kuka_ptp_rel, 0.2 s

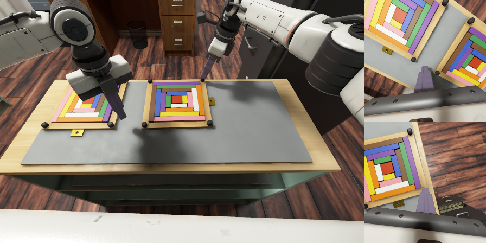R joints 89 4 -97 30 -74 75 -47, 663 -72 52, 9 24 -97, 94 -33 0, 0. L joints 83 47 -79 109 88 -97 -77, 432 199 81, 0 0 -100, 65 -76 0, 0. Torso joints 303. Base. Head 2 55. Camera 142 2 461, 58 2 -82, 3 -100 0

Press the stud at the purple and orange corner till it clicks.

L: GRIP(0.2)
